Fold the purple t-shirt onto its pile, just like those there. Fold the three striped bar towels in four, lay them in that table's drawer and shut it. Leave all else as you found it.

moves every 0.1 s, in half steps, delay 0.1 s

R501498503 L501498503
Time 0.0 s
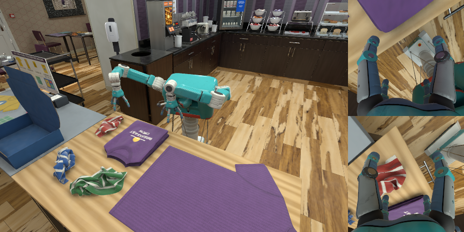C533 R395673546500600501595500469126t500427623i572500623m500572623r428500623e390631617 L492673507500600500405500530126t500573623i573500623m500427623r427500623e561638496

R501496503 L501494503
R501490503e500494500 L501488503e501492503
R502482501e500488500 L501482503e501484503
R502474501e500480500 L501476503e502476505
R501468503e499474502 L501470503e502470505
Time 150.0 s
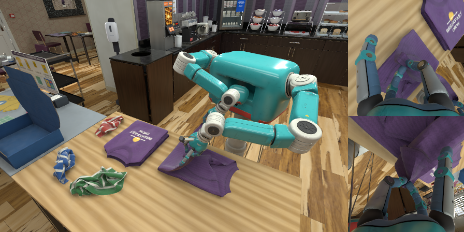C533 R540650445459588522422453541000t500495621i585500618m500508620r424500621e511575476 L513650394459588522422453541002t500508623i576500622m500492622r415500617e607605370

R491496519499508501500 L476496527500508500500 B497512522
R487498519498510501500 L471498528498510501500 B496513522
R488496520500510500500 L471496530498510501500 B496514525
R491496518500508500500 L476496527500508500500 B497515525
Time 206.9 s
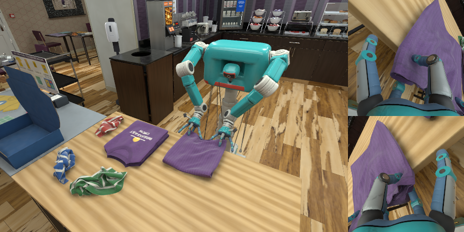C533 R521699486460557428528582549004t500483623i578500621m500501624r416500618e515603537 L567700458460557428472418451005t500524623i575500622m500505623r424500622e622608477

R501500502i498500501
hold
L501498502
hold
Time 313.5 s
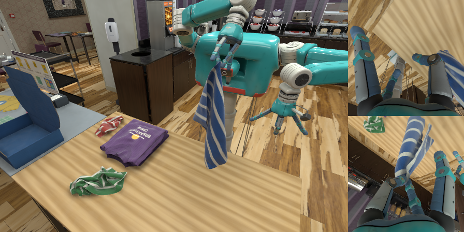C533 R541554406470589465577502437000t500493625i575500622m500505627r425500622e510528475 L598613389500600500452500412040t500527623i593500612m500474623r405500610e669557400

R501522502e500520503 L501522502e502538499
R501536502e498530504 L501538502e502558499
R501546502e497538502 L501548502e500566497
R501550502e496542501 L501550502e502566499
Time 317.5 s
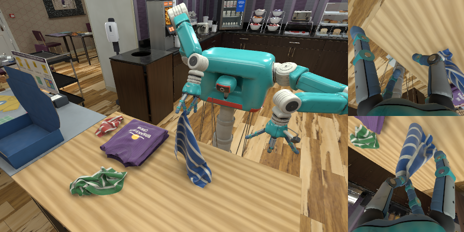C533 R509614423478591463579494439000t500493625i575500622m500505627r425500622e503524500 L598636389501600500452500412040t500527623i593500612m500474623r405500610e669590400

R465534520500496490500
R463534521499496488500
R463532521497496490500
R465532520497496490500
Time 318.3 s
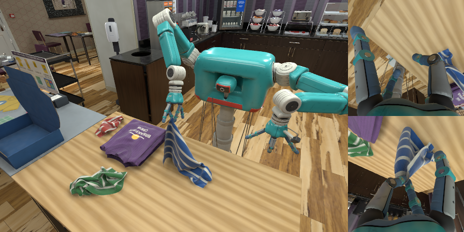C533 R495629431494592462580482444000t500493625i575500622m500505627r425500622e486531504 L598636389500600500452500412040t500527623i593500612m500474623r405500610e669590400

R489510508499498496500
hold
hold
R501496502
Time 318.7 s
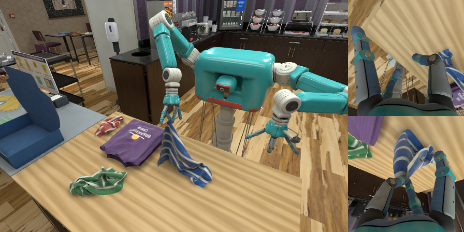C533 R493631432496592461581480444000t500493625i575500622m500505627r425500622e483532504 L598636389501600500452500412040t500527623i593500612m500474623r405500610e669590400

hold
hold
hold
E503508
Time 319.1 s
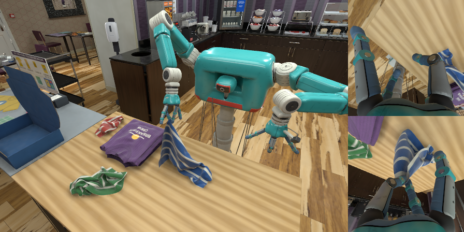C533 R493631432496592461581480444000t500493625i575500622m500505627r425500622e483532504 L598636389500600500452500412040t500527623i593500612m500474623r405500610e669590400

E508531
E515558
E519575
E517569
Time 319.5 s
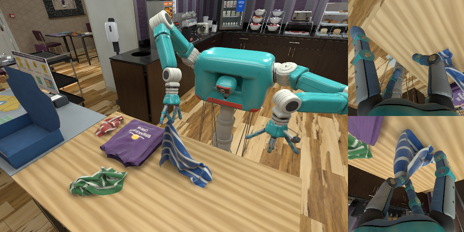C533 R493630432496592461581480444000t500493625i575500622m500505627r425500622e483532504 L598636389500600500452500412040t500527623i593500612m500474623r405500610e669590399

hold
hold
hold
hold
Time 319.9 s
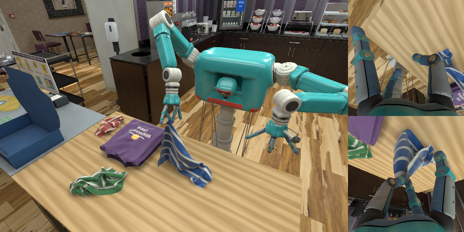C533 R493630432496592461581480444000t500493625i575500622m500505627r425500622e483532504 L598636389500600500452500412040t500527623i593500612m500474623r405500610e669590399

hold
hold
hold
hold
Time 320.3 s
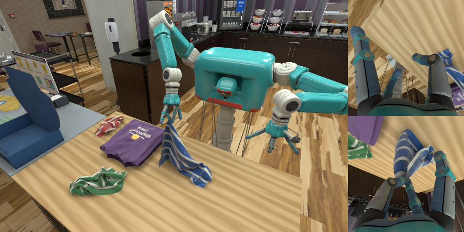C533 R493630432496592461581480444000t500493625i575500622m500505627r425500622e483532504 L598636389500600500452500412040t500527623i593500612m500474623r405500610e669590399

R499496498 L488504512500492500500t500498500m500503500r499500499
R494496494 L474514522500482500500t500496500m500505500
R490496492 L461522532500474500500t500496500m500505500
R488494488 L454526536498468501500t500496500m500504500
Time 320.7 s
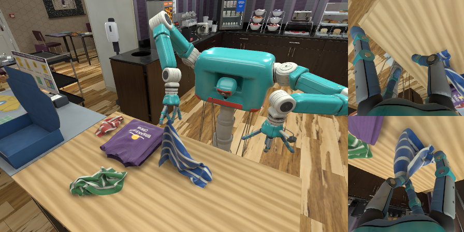C533 R492630431496592461581480444000t500493625i575500622m500505627r425500622e482533504 L593640393501600500463501407033t500523623i593500611m500478623r405500610e665592398

R490494487 L450528537498466501500t500497499i503500497m500505498
R491494489 L450528537500466500500t500491496i501500499m500513494r501500500
R491494489 L449528535501464502500t500499500i503500497m500503499r498500499
R490494487 L449530535501464502500t500496499i502500498m500507498r499500499
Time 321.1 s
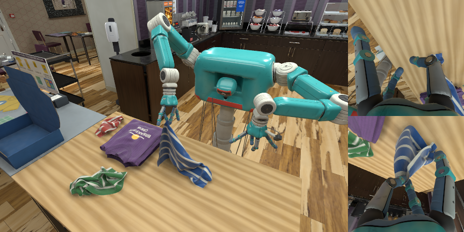C533 R490630428496592461581480444000t500493625i575500622m500505627r425500622e480535504 L582646400500600500488500401017t500517621i592500612m500486620r407500611e654598396

R490494487 L450532534500466500500t500503502i504500496m500494503r497500497
R488494488 L449532532500466500500
R490492487 L448532530500466500500
R491494489 L450532529500466500500t500501501
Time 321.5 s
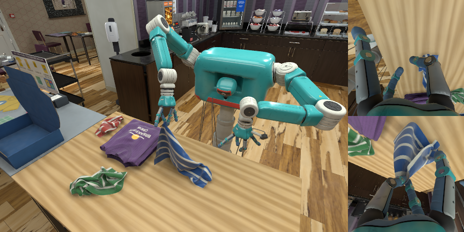C533 R488629424496592461581480444000t500493625i575500622m500505627r425500622e478537503 L570654407500600500514500401025t500520623i592500612m500482623r404500609e642604396

R491494489 L452532528498468501500
R488494488 L449534528498470501500
R488494488 L447534524500472500500
R488494488 L448534522500472500500
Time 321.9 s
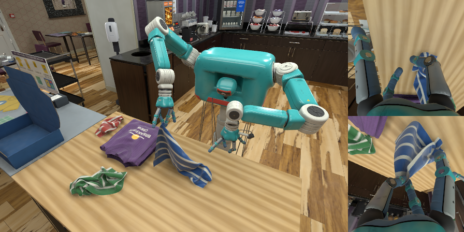C533 R485628422496592461581480444000t500493625i575500622m500505627r425500622e477539502 L559662412500600500536500407026t500520623i592500612m500481623r404500608e630610399

R490494487 L447536520500470500500
R491494489 L447536520500470500500
R491494489 L447536520501470502500
R488494488 L447536517499472503500
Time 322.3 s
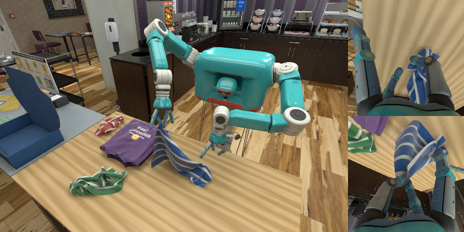C533 R483628419496592461581480444000t500493625i575500622m500505627r425500622e476541501 L547670416500600500556500417026t500520623i592500612m500481623r404500608e618615403

R491496489 L450536513498474501500
R492496491 L456532512500476500500
R494496494 L466524509500482500500
R497494495 L478516506500488500500
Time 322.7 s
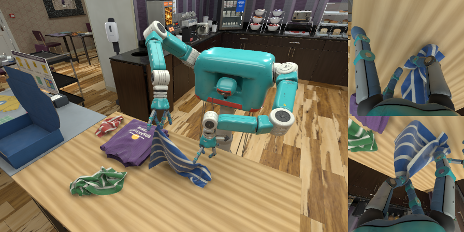C533 R481628416496592461581480444000t500493625i575500622m500505627r425500622e475543500 L537678418500600500570500428026t500520623i592500612m500481623r404500608e609619409

L489506504498494501500
hold
hold
hold
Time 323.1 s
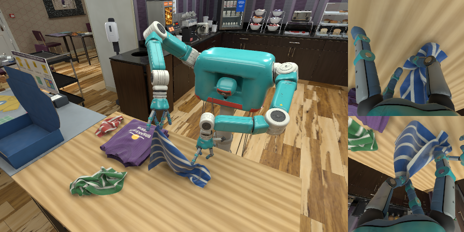C533 R480627416496592461581480444000t500493625i575500622m500505627r425500622e475544500 L536679419500600499572499430026t500520623i592500612m500481623r404500608e607620410

hold
hold
hold
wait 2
L487500498500494500500
